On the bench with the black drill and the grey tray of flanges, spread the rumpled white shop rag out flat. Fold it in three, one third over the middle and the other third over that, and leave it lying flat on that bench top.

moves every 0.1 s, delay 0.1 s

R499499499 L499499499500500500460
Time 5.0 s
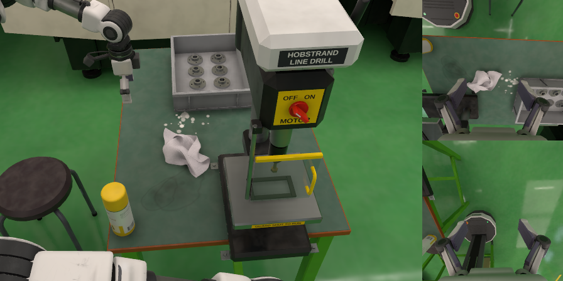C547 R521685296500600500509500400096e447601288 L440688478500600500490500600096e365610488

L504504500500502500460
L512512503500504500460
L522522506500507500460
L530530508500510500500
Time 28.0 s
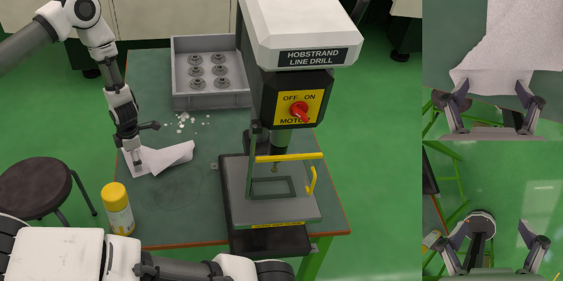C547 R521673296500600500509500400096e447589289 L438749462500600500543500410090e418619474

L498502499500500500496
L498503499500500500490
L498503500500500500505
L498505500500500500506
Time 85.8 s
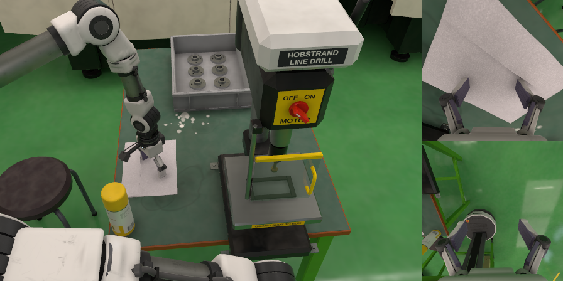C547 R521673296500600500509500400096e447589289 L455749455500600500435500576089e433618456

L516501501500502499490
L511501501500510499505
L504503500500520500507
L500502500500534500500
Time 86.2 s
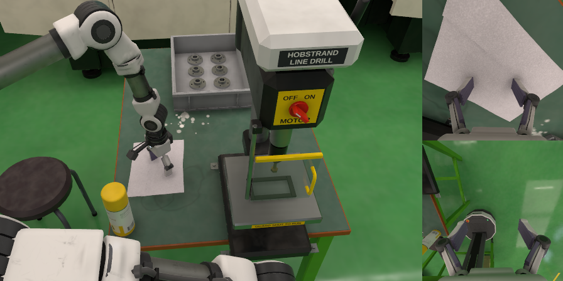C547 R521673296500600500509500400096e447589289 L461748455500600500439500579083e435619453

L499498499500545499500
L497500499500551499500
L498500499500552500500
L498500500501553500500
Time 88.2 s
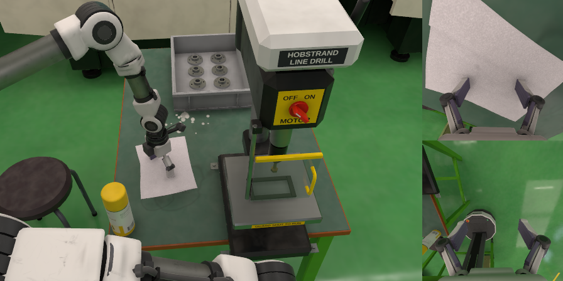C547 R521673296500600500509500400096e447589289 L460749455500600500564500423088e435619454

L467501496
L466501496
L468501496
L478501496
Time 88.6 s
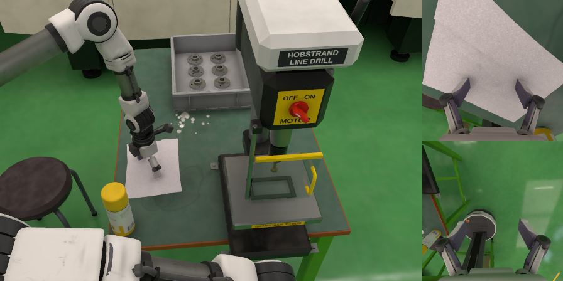C547 R521673296500600500509500400096e447589289 L449749454500600500562500422089e430618460

hold
hold
hold
L497490499500498500507
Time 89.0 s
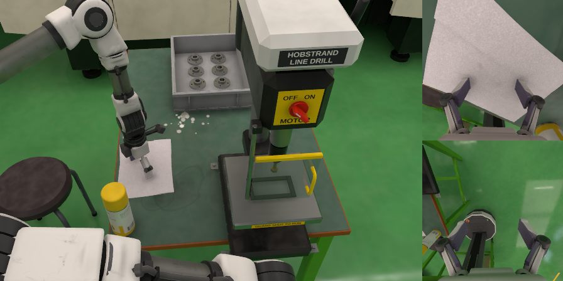C547 R521673296500600500509500400096e447589289 L444749454500600500562500422089e428617463

L494481500500495499500
L489482502499486497500
L482490505498477496500
L477496507497469495500
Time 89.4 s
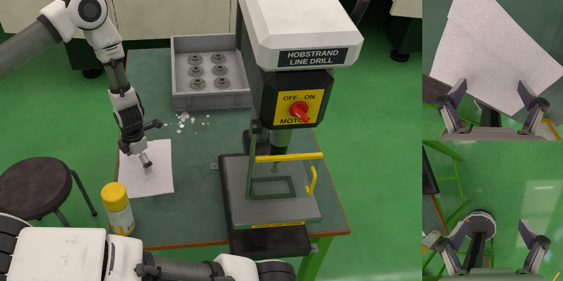C547 R521673296500600500509500400096e447589289 L443744454502600500568499427096e423613467

L475498509497465494500
L475498509497463494500
L477498508498464494500
L479498507498468495500
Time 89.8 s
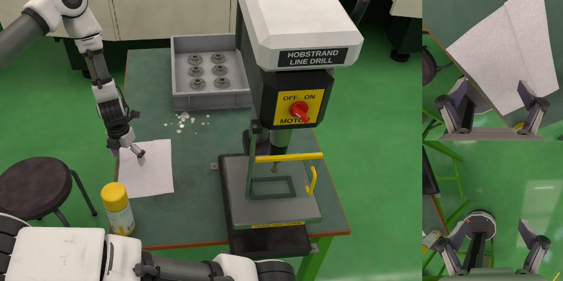C547 R521673296500600500509500400096e447589289 L433743458511599498595489470096e401618485

L482498506498473496500
L485498505499478497500
L488498504499484498500
L493498502500491498500
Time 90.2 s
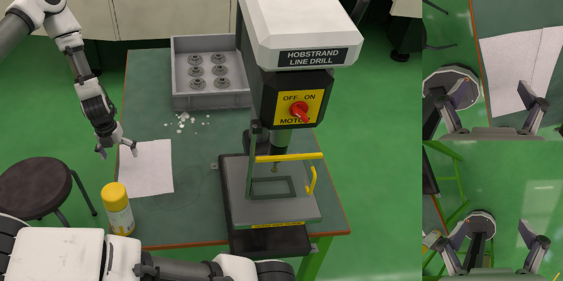C547 R521673296500600500509500400096e447589288 L427742461517599501599483502096e388622492

hold
hold
hold
hold
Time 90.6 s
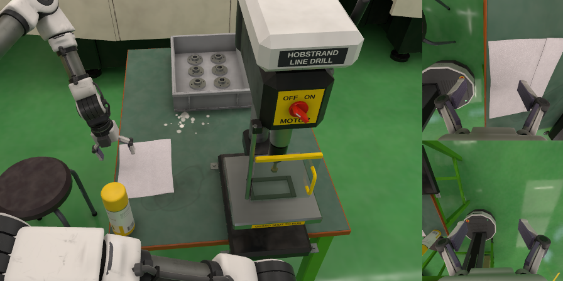C547 R521673296500600500509500400096e447589289 L425742461518598502598482510096e383625494

hold
L499498500
hold
hold
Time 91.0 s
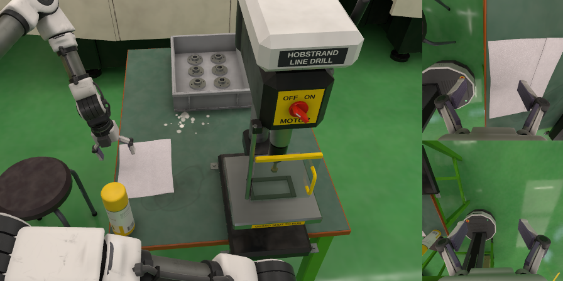C547 R521673296500600500509500400096e447589289 L425742461518598502598482510096e383625494

L499499500
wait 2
L502503499499500506460
L504508498499500510500
L505510498500500509500
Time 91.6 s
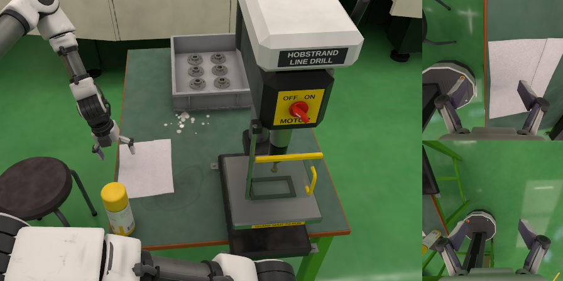C547 R520672296500600500509500400096e447589289 L425743462516599501598484510094e387623493

L502510498500500504500
L499507499
L496505499
L494502499500500496500
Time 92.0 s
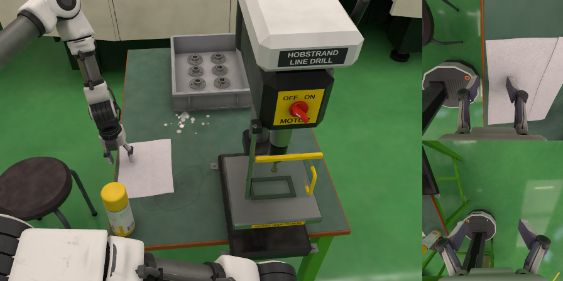C547 R521673296500600500509500400096e447589289 L427747461508600501599492510056e401621486

L491503499501500493500
L489504499501500491500
L488503499501500491500
L488503499501500491500
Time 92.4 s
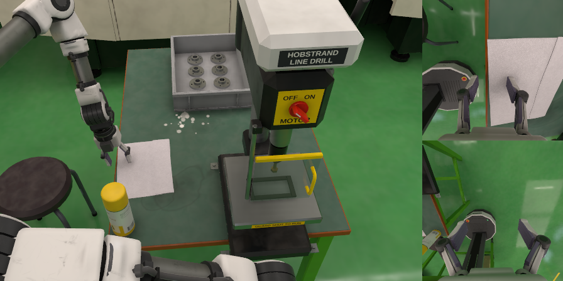C547 R521673296500600500509500400096e447589289 L425748461516599502598484509057e394624490

L489503499501500492500
L493502499501500494500
L496501499500500498500
hold
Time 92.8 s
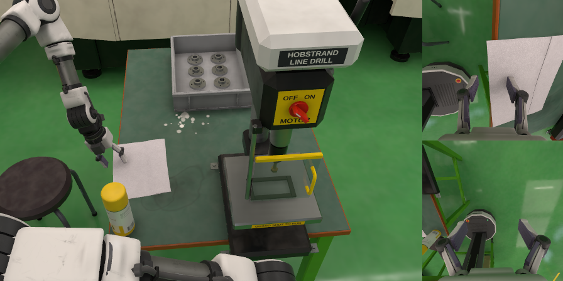C547 R521673296500600500509500400096e447589289 L421749460527596503596472509057e382631495

hold
hold
L498500500500500501460
L498500500500500501460
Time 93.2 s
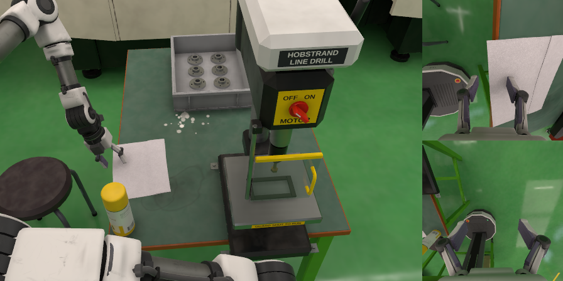C547 R521673296500600500509500400096e447589289 L421749460528596502596472509057e381631495

L498500500500500501460
L496502501500500502460
L495504503
L495504504
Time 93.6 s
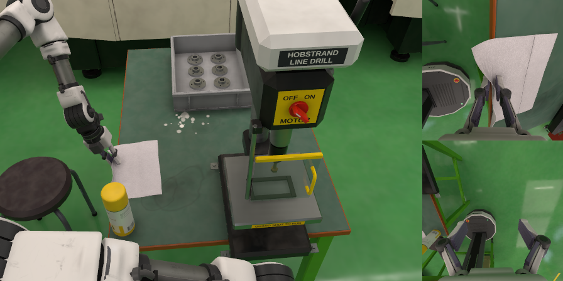C547 R520673295500600500509500400096e447589289 L422746459529596503595471509005e378632496

L495503504
hold
hold
hold
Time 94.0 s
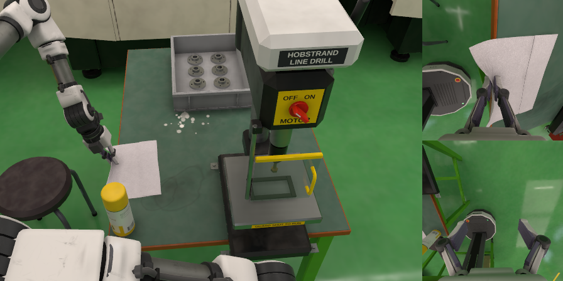C547 R521673296500600500509500400096e447589289 L421746460528596502596472509005e375633497

L497503503500499501500
hold
hold
L499494502500499505500
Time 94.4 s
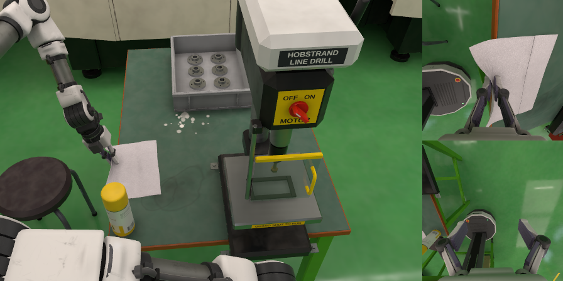C547 R521673296500600500509500400096e447589289 L421746460528596502595472509005e374633497

L499488503500498510500
L503483503499497513500
L505481502499496515500
L510480501498496516500
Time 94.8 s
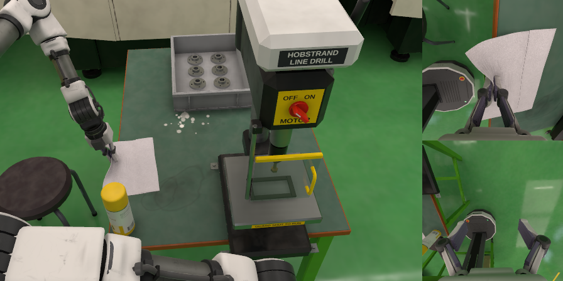C547 R521673296500600500509500400096e447589289 L421743461519598502598481511002e377629496

R499500498 L512482501498496516500
L516485503498497516500
L518488503498498516500
L521491503497499516500
